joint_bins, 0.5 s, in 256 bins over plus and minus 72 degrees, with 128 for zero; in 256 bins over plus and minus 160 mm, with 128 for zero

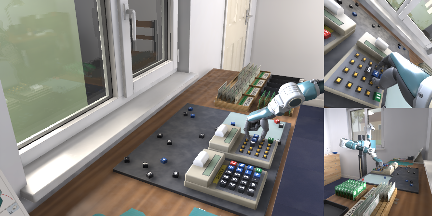R joints 72 105 -92 129 56 -41 43, 383 -373 818, 0 1 -100, 100 -3 0, 17, tips 15 24 124, 15 69 126, 7 44 66, -10 41 59, -22 41 53. Torso joints 598. Base. Camera 224 684 1413, 43 -80 -42, -88 -47 -1

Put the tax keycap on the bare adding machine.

129 129 134 127 138 124 120 46 128 128 128 128 128 128 128 127 132 128 128 131 128 128 130 128 128 128 128
